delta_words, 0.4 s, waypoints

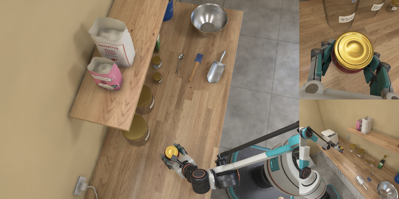R -19 1248 214, -44 71 55, 78 0 62, 70. Camera 1398, -9 92 37, 100 10 0

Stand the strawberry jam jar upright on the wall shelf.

R left 34 up 158 away 14 ccw 8 close 12
